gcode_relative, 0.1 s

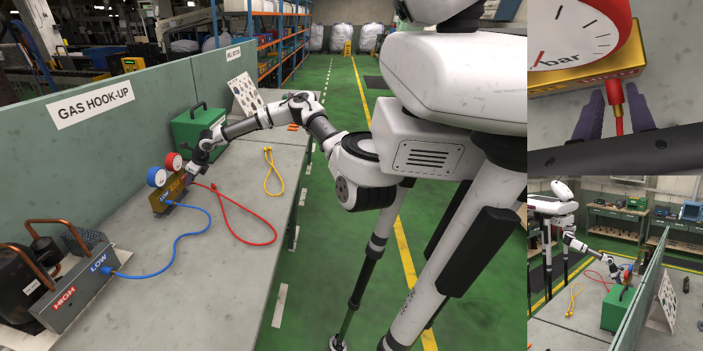R 860 -247 69, 50 0 -87, 1 -100 0, 27. Base. Camera 346 481 637, 21 -81 -55, -97 -25 -2

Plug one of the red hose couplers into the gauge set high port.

G91 G1 X0.0 Y0.0 Z0.0 A0.0 B0.0 C0.0 S29.6
